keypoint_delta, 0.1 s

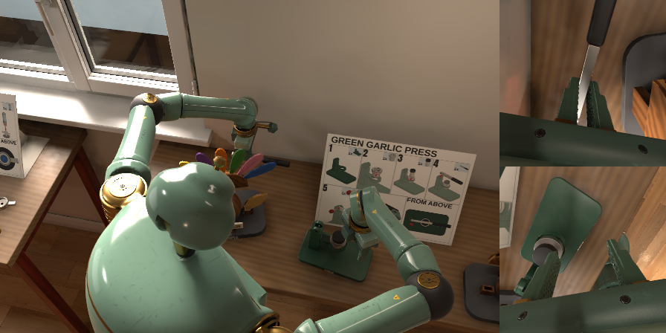R 249 1190 649, 1 100 1, 36 1 -93, 60. L -48 1240 1019, 1 100 0, -25 0 -97, 11. Base. Camera 1350, -3 79 62, 100 3 0

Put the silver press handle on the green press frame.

R529490451499501499499501499 L525448494503499511498499489 B500500500
